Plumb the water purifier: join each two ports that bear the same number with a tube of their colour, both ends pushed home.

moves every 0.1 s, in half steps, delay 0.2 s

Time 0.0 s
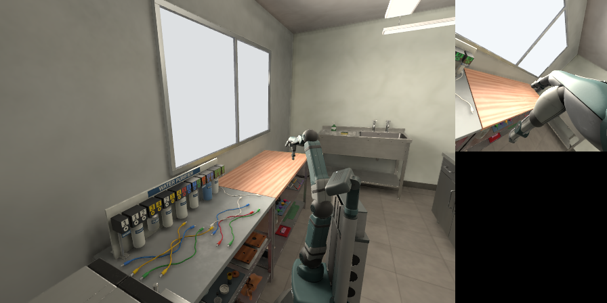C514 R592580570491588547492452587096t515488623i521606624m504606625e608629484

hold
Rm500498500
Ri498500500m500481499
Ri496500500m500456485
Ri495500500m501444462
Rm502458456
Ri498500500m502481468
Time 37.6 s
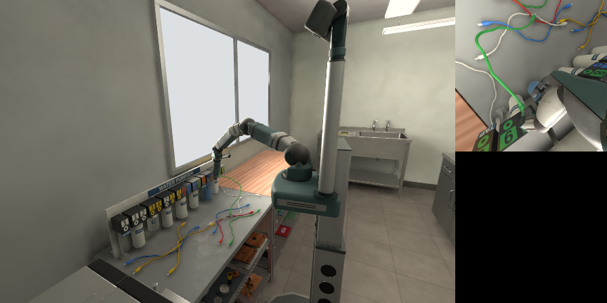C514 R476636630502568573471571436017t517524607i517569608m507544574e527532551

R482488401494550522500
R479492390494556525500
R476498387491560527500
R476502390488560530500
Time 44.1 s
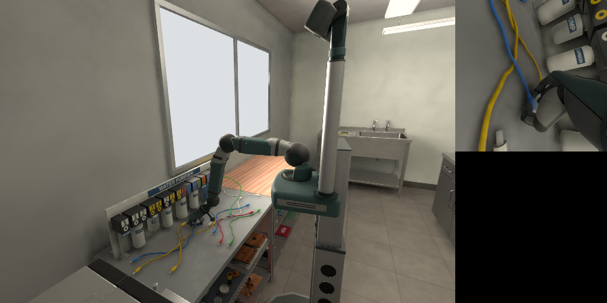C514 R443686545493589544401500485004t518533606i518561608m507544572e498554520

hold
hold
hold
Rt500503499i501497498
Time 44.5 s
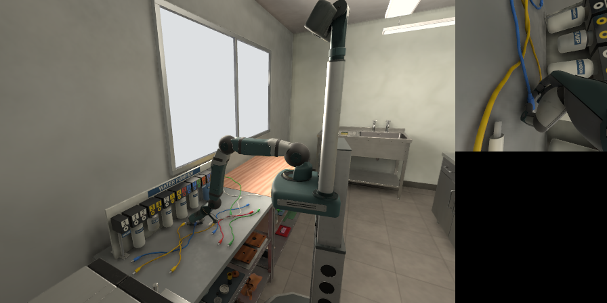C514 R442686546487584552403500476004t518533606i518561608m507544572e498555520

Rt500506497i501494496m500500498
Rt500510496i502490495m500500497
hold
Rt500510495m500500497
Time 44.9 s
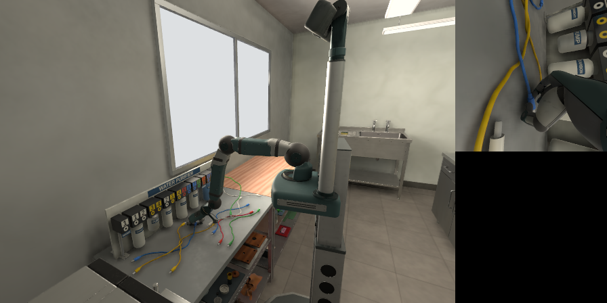C514 R442686546487584552403500476002t518534606i518559606m507544571e498555520

Rm500500497
R503492498t501511495i502491496m500500497
R508478497m500500497
R516464505499500496500t501511494i501491495m500500497
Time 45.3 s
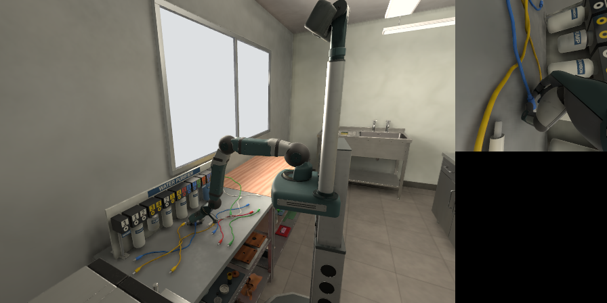C514 R442686546487584552403500476001t518535606i519559607m507544567e498554520

R524456522500504493500
R532458548499506486500t501512493i501490494m500501498
R538466576499508476500
R543474596497506470500m500501499
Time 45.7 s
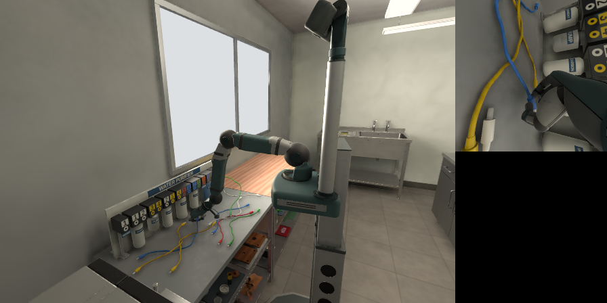C514 R447678550492585552403505478001t518535606i518559607m507544564e500545522

R544478603496504465500t502514492i503488493
R544478603496502465500t502516491i503486492
R541474602494500466500t502517489i502484490
R543470598497494470500t503519488i500483489
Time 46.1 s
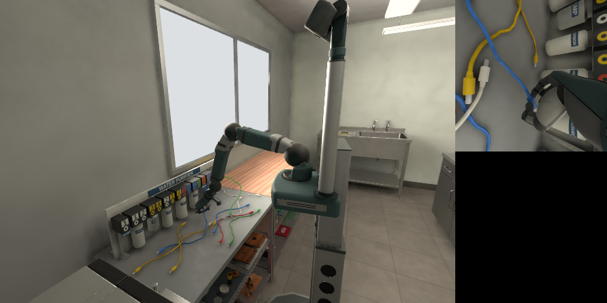C514 R456673569513585551405526481001t518536606i522559607m507545563e507539532

R542466591501488474500i503482489
R538462576503480478500
R532464558505472481500
R527468545507468482500
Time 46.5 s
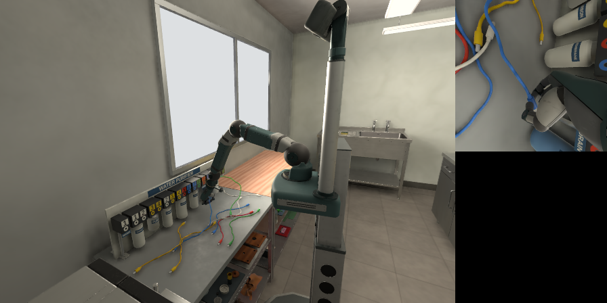C514 R465666587525582552414543474001t518536606i518559607m507545563e513537540

R524470537508466484500
R521470534508466484500
R522472531507466487500
R520472530507466487500
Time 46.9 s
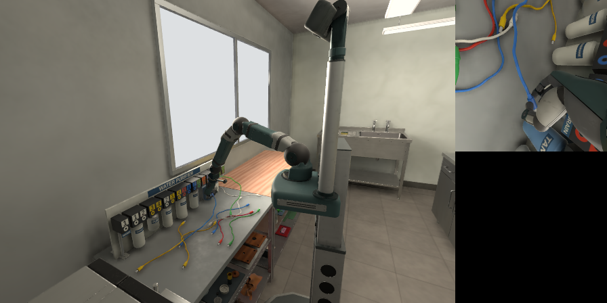C514 R469660596521576562428555457001t518536606i518559607m507545563e517533542

R520472530507464487500
R520472530509464488500
R520470530509466488500
R523468533509466488500
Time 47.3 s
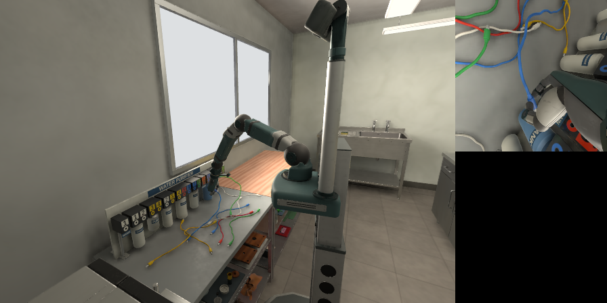C514 R473654602511570570446563445001t518536606i518559607m507545563e520530544

R524466537509464488500
R525460546511464489500
R527452558513466490500
R513460563511474491500
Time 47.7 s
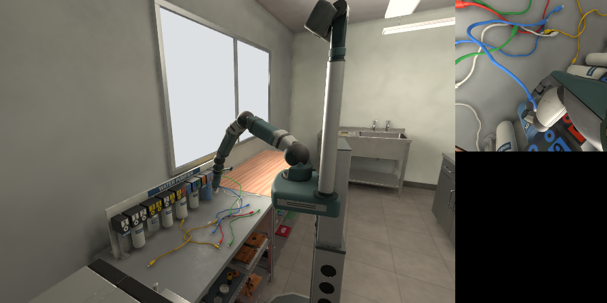C514 R477647610498565576466571438001t518536606i518559607m507545563e524525545

R491480564509484496500
R476500554506490498500
R474510538
R482508519
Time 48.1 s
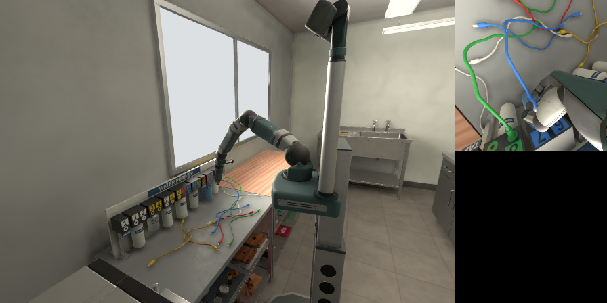C514 R476642622489560579477576439001t518536606i518559607m507545563e526528548

R492504506
hold
hold
hold
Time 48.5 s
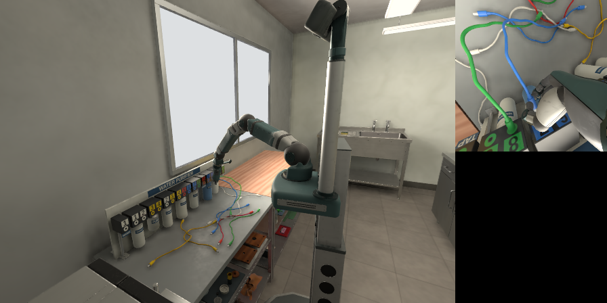C514 R473643624489560579477576439001t518536606i518559607m507545563e525531549

hold
R500500500
hold
hold
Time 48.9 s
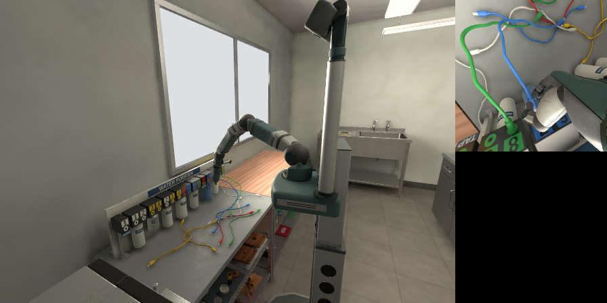C514 R473643624489560579477576439001t518536606i518559607m507545563e525531549

hold
hold
hold
hold
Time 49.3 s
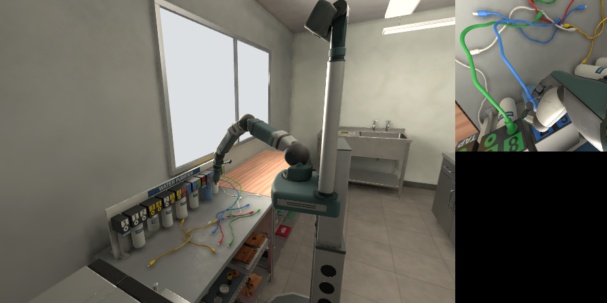C514 R473643624489560579477576439001t518536606i518559607m507545563e525531549

hold
hold
R500500500497502500500
R497500502491504494500
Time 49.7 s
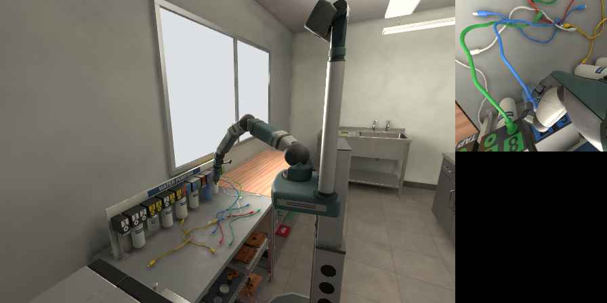C514 R473643624489560579477576439001t518536606i518559607m507545563e525531549

R495500506484506489500
R492500509482508486500
R492500509484508489500
R490500507t502519489i504482488
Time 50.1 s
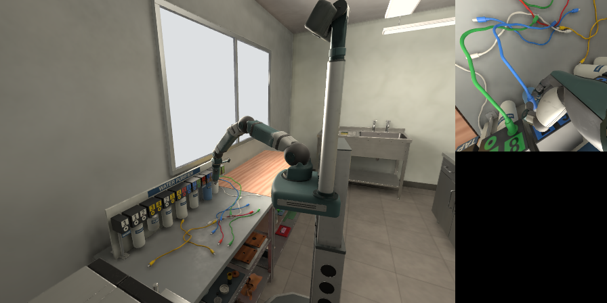C514 R473643625496568574479571433001t518536606i518559607m507545563e524536551

R489500506
R489500506
R489500506
R490500507
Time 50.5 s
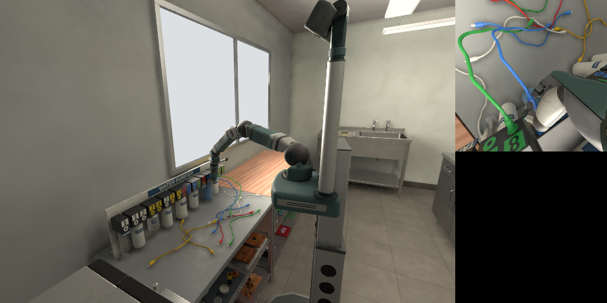C514 R471643626499570571479570431001t518536606i518559607m507545563e523541552

R490500507
R486498508
R485498509
R484498512
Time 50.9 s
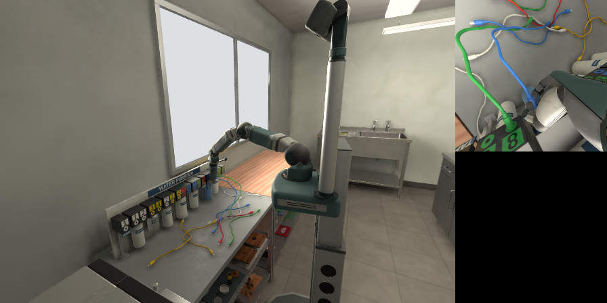C514 R469643627499570571480569431000t519536605i519559606m507545563e522543552

R486498511
R500500500500500500500
hold
R501500502
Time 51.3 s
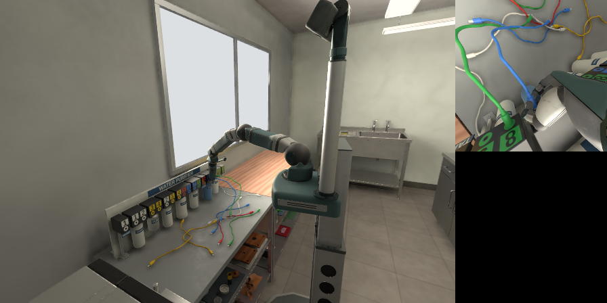C514 R468643627499570571480569431000t520537605i519559606m507545563e522544552

hold
hold
hold
hold
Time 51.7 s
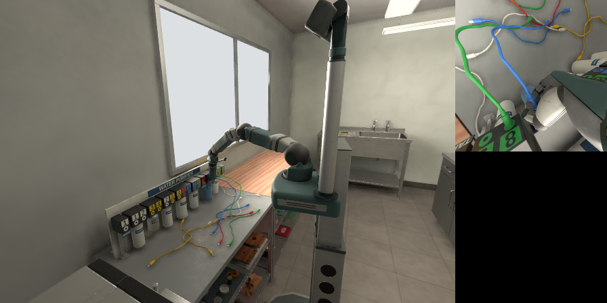C514 R468643627499570571480569431000t519537605i518559606m507545563e522544552

hold
R492500506
R486500511499498498500
R479500516
R475498519t500518490
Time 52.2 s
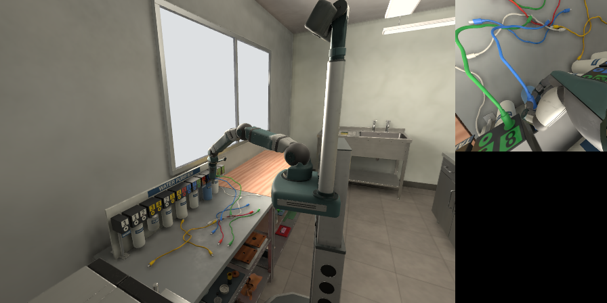C514 R468643627499571571480569431000t520537605i519559606m507545563e522546552

R476496521t500518489i503482490
R482496519
R485496519
R487496520
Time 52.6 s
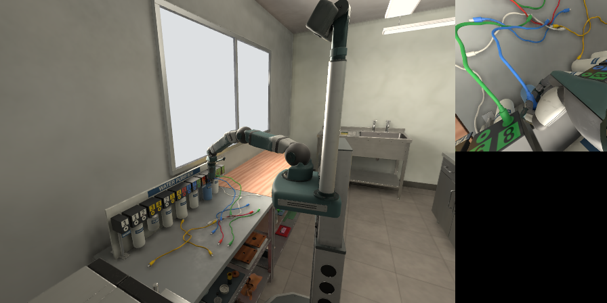C514 R467643629499571570481569430000t521537604i519559606m507545563e521549552

R489496516
R491498512
R495498506
R497500500
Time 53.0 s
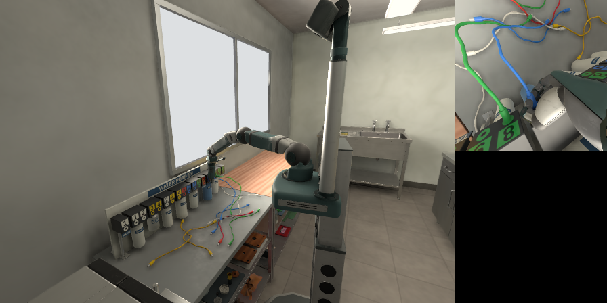C514 R467643629499571570481569430000t522538604i520560606m507545563e521549552

R502500496
R508502494
hold
hold
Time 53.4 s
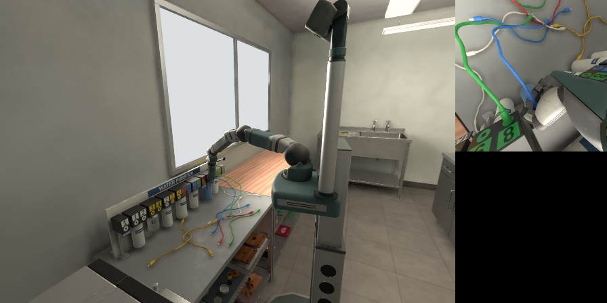C514 R467643628498571571481569430000t521538605i519560607m507545563e522546552

R505500496t501519487
hold
hold
hold
R502502499t501515491i502486492
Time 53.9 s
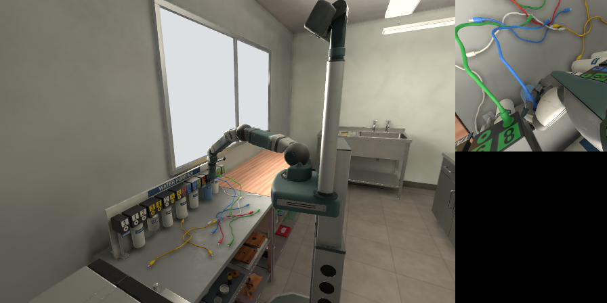C514 R467643628499571571481569430000t520537605i519559607m507545563e522545552

R497502500t500505497i500495497
Rt500499500i500501500
Rt500497500i500503500
R497500500t500495500i500505500
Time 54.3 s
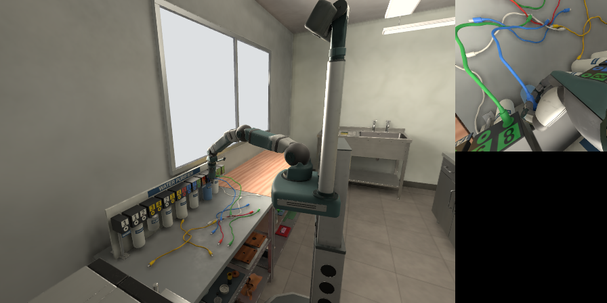C514 R467643628499571570481569430002t520536606i518560607m507545563e522546552

R498496497t498490500i499509500m500499505
R500490490500498500500t497490500i499507500m500498507
R500480480t496490501i499504500m500498508
R502472470500496500500t496493501m499500506
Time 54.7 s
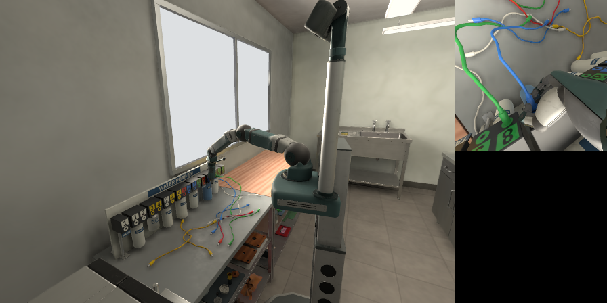C514 R467643627499571570481569430014t519527605i518568607m507544567e522545552

R507470460500498500500m499501504
R512480456501508504500t499501500
R512492453502520509500t501504500
R513510437503528513500m500500501
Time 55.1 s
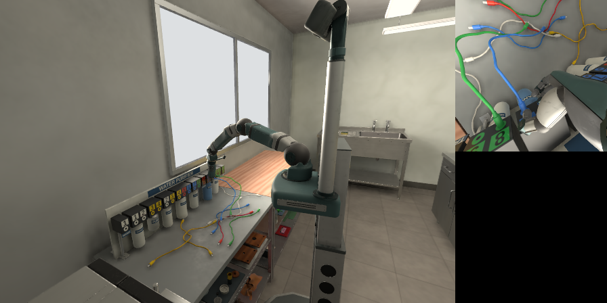C514 R468637620498570571480569431020t516521606i517569607m506544573e522534548

R515522421503534518500
R520532401503540523500
R522538390501544527500
R522542385498546530500
